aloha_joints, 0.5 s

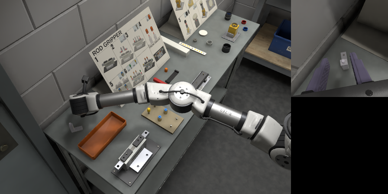R joints -19 93 -108 42 -122 80 95, 924 371 972, 66 -32 -68, -44 -90 0, 40. Torso joints 688. Base. Camera 199 556 1854, 51 -35 -78, -56 -83 0
[-0.338, 1.623, -1.887, 0.740, -2.136, 1.400, 1.651, 0.36, 0.688, 0.000, 0.000, 0.000]

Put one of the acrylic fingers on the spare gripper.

[-0.358, 1.560, -1.907, 0.666, -2.155, 1.349, 1.663, 0.27, 0.688, 0.000, 0.000, 0.000]
